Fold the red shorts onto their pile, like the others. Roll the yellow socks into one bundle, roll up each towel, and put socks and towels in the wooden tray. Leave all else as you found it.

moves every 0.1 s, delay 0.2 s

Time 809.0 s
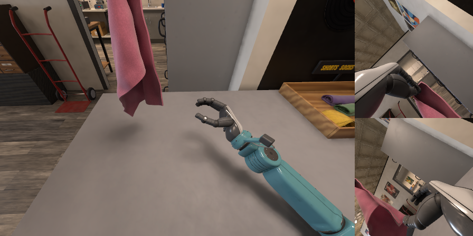C543 R517568335403478511514486598040t515520624i521574625m505575625e604598253 L471488345498570571502571430000t511453624i521456623m501448626e407506287 E500543

R497490503496491491500
R497490503496492491500
R496491503496492491500
R494493503497492491500
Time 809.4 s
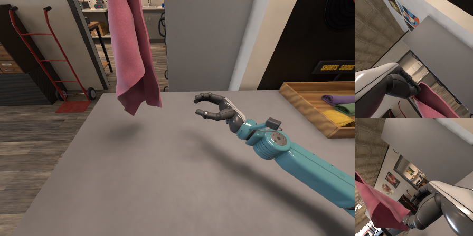C543 R516565336401488500502490599040t515520624i521574625m505575625e613584261 L471488345498570571502571430000t511453623i521456623m501448626e407506287 E500543

R491494504497492490500
R487496505498493491500
R484498505498494492500
R482501505499496493500
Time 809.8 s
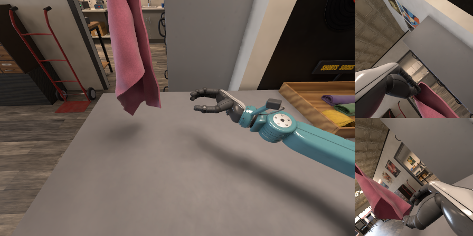C543 R512562337401503488487496599040t515520624i521574625m505575625e617564273 L471488345498570571502571430000t511453623i521456623m501448626e407506287 E500543

R481501504500497495500
R481502504500498496500
R481503504500499497500
R485503503500500498500
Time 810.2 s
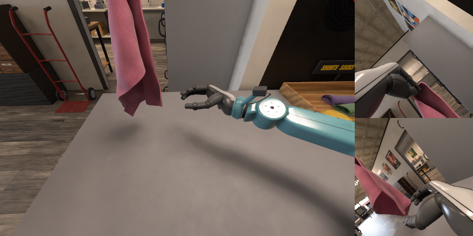C543 R504563339402511481481499598040t515520624i521574625m505575625e612556281 L471489345498570571502571430000t511453623i521456623m501448626e407506287 E500543

R489502502
R495501501500500499500
hold
R500500500
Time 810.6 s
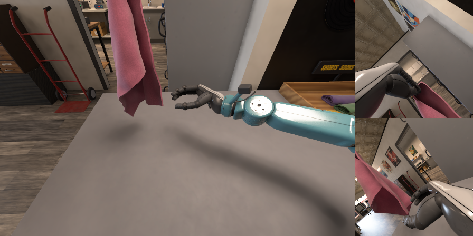C543 R498564340403514481480499598040t515520624i521574625m505575625e609554285 L471488345498570571502571430000t511453623i521456623m501448626e407506287 E500543

hold
hold
hold
hold
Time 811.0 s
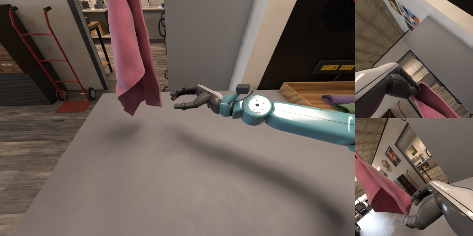C543 R498564340403514481480500598040t515520624i521574625m505575625e609554285 L471488345498570571502571430000t511453623i521456623m501448626e407506287 E500543

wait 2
R497500501t500503500i500496500m500496500
R494501501t500506500m500498500
R490502501t500501500i500498500
R487502501t500503500i500497500m500499500
